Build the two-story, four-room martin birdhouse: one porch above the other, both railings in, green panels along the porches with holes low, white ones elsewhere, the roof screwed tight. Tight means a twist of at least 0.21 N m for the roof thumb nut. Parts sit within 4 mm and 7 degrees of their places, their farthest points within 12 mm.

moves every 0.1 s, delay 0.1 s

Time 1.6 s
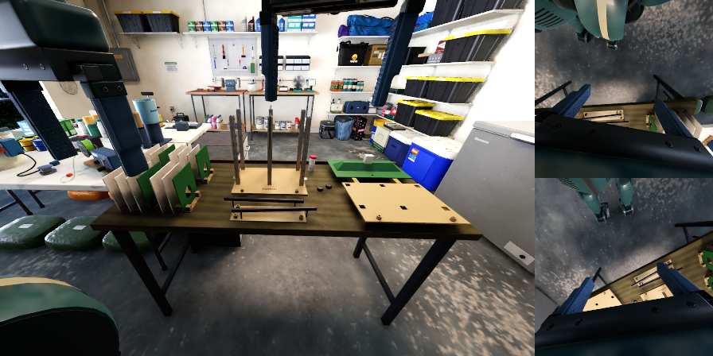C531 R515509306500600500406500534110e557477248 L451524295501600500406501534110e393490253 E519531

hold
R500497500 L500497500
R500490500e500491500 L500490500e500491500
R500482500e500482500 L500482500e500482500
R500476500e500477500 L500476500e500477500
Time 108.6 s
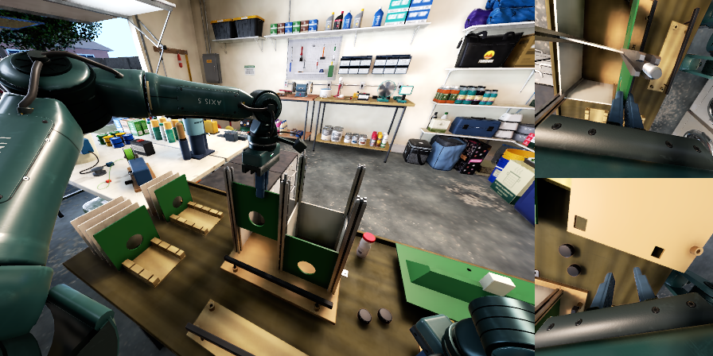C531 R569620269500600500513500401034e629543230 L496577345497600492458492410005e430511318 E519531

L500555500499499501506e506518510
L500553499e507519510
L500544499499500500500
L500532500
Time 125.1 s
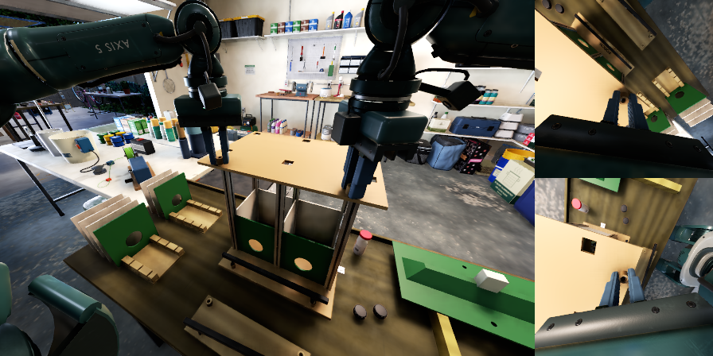C531 R534544308502600504508503400015e593502263 L474543337501600505400502492015e407506304 E519531

B503507500
hold
hold
hold
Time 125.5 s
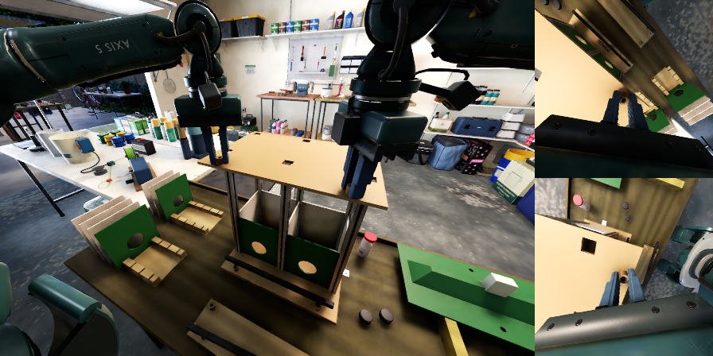C531 R534544308502600504508504400015e593502263 L474543337501600505400501492015e407506304 E519531

R500499499500500500500 L500499499500500500500
hold
hold
hold
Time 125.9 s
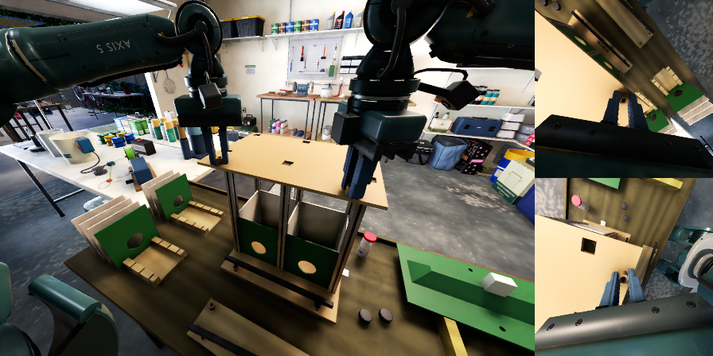C531 R534544308502600502507502400015e592502264 L474543337500600504400501492015e407506305 E519531

hold
R500505500503500500500 L500505500502500498500
R500512501503499499500 L500512501503500498500
R500515501503499499500 L500515501503499498500
R500514501 L500514501
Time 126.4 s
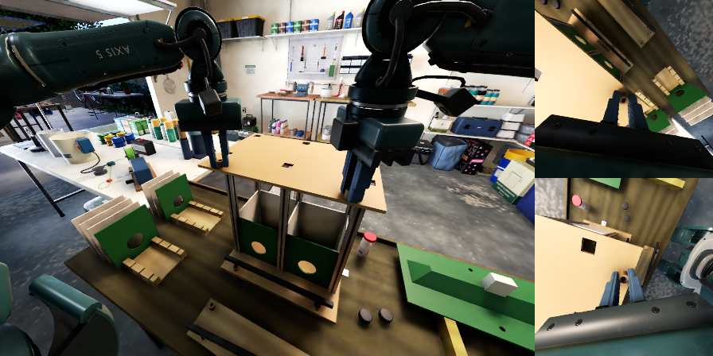C531 R534547309503600504508504400015e593504264 L474547337501600506400502492015e405508305 E519531

R500513500502500500500 L500513500501500498500
R500511499 L500511500
R500506500 L500506500
hold
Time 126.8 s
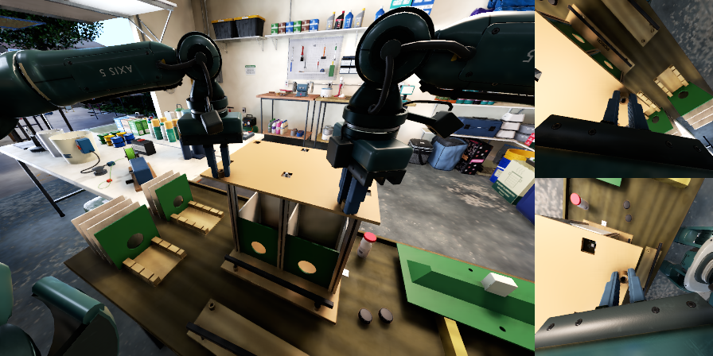C531 R534552309504600505507505400015e594505265 L474552337502600507400502493015e404510305 E519531

hold
hold
R500500500 L500500500
R499502500 L500502500
R499505500 L500504500
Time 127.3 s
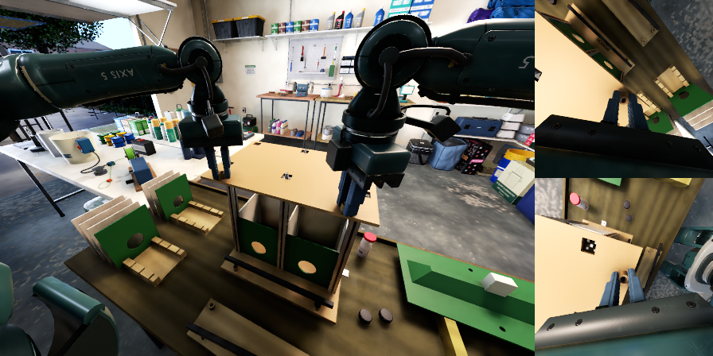C531 R534553309504600505507505400015e594506265 L474553337502600507400502493015e404511305 E519531

R500506500 L500505500
R500506500 L500506500
R500506499 L500506500
R500510499 L500510500
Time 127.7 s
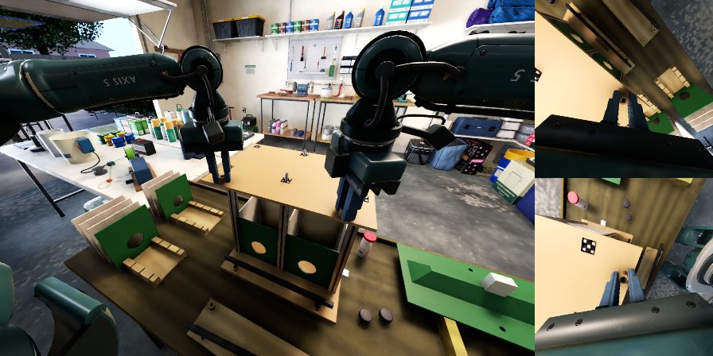C531 R534556309503600505507505400015e595507265 L474556337502600507400502493015e404512306 E519531

R500515500 L500515500500499499500e499502500
R500519500 L500519500
R500521500501499500500 L500521500
R500522500 L500522500
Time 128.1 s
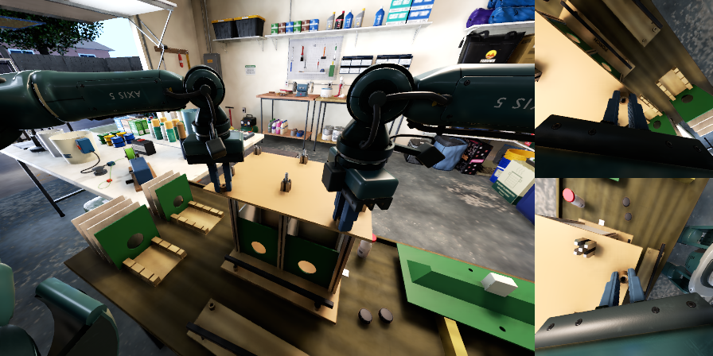C531 R534564309503600505507504400015e596510267 L474564337502600507400502492015e403514306 E519531

R500524500 L500524500500499499500
R500532500 L500532500
R500540500 L500540500
R500545500 L500545500e501513506
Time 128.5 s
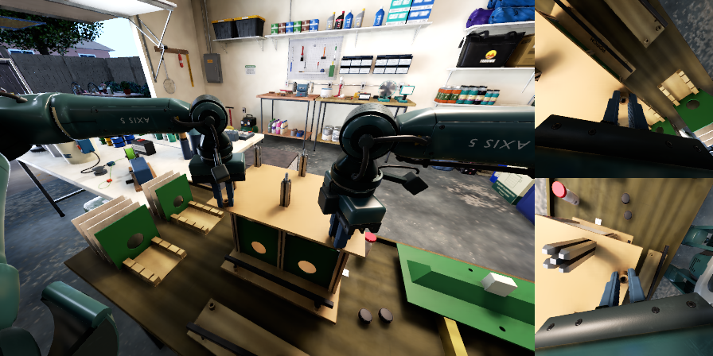C531 R534578309503600504508504400015e597516269 L474577337501600507400502492015e402519309 E519531

R500545500 L500544500500500499500
R500538499 L500537500
R500529499501499500500 L500529500
R500519500 L500518500499499499500
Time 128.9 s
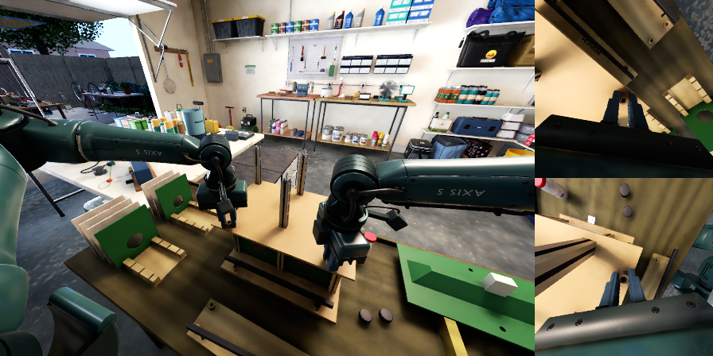C531 R534594309503600504507504400015e597523272 L474594337501600506400502492015e403524311 E519531

R500510500500500501500 L500510500
R500504500
hold
hold
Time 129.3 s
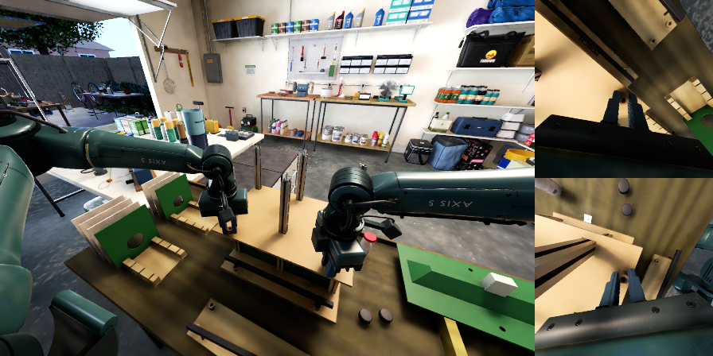C531 R534597309502600503507503400015e597525273 L474597338501600506400502492015e403525312 E519531

hold
R500501500501500500510 L500500500499500501510
R500501500501500500509 L500500500499500501509
hold
hold
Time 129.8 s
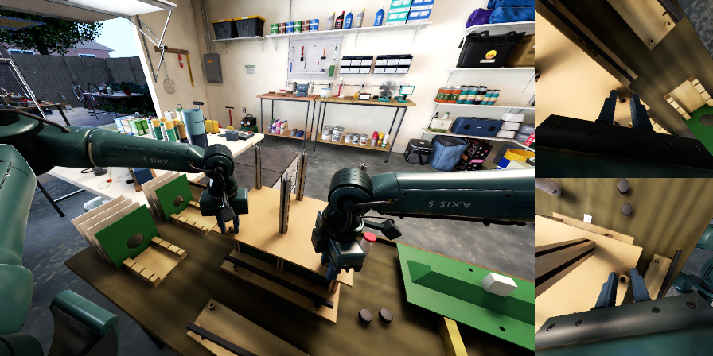C531 R534597309503600504507503400024e597525273 L474597338500600505400501492024e404525312 E519531

hold
hold
R500488499 L500489499
R499477496 L499478496
R494477486500499500500 L493476486
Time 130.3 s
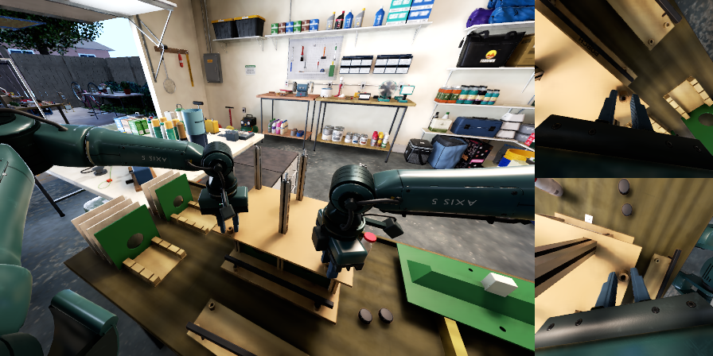C531 R534593308502600504507504400024e597523272 L474592337501600505400501492024e403523311 E519531

R488485476500497500500 L486483476500498500496e482496484
R486494474500491500500 L479491477499493500500
R487501478500485500500 L474496485498487500500
R489505485499482500500 L474500496497483500500
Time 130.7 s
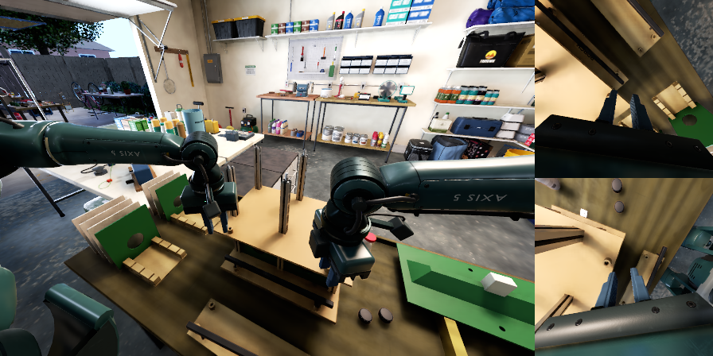C531 R529589299502600505519504402024e597520272 L466587329501600504402501482023e394524304 E519531

R491507489499481500500 L475502503497481499500
R493507492499481500500e498503503 L476502507497481499500
R493507493499481500500e498502503 L477501507497481499500
R494507495500481500500 L477501507497481499500
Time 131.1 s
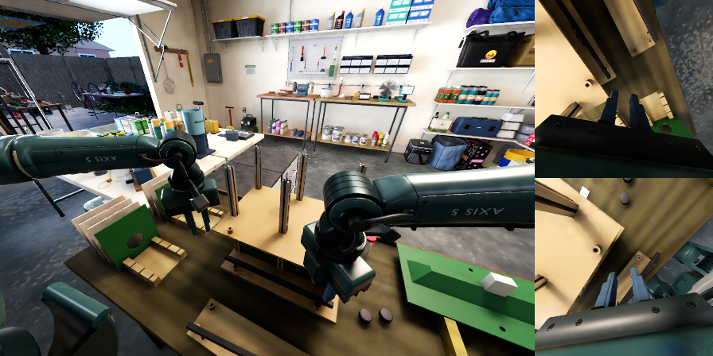C531 R525592295501600504545503411024e595522273 L456588331502600500410501456020e387530298 E519531

R494508495500481500500 L477502507497481499500
R494508495500481500500 L477502508498481499500
R494507494499480500500 L477501508498481499500
R494507495499480500500 L477501507498482499500
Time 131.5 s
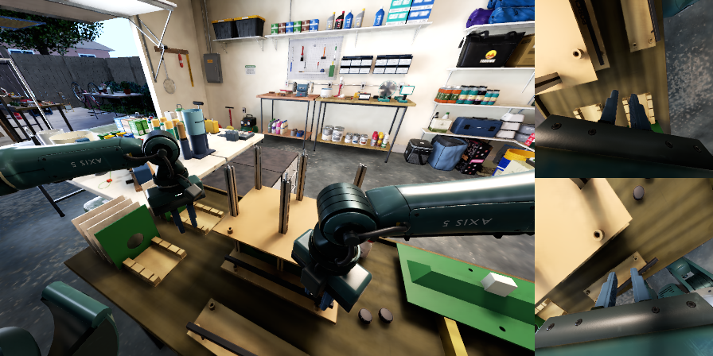C531 R523595293500600503569503427024e594524275 L446589334504600497426501433020e382535293 E519531

R494507495500481500500 L478501508498482498500
R494508495500482500500 L478501508498481498500
R494508495500481500500 L477501508498481498500
R494507495499481500500 L477502508499481498500
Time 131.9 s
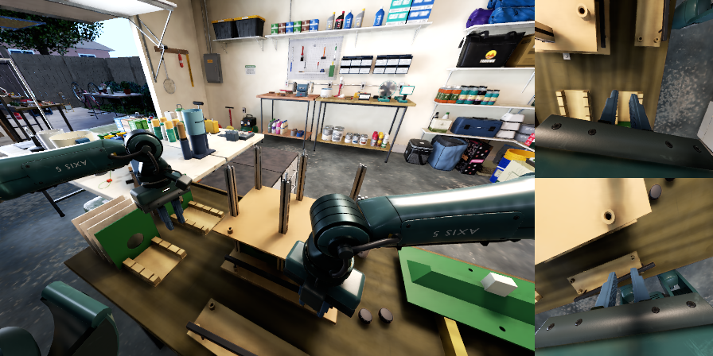C531 R520598291499600503586502449024e593527277 L436589337508600495446500416020e378540287 E519531

R494507494499481500500 L477502508499481498500
R494507494500481500500 L478501508499482498500
R495507494500481500500 L478501508499482497500
R495507495500481500500 L478501508499481497500
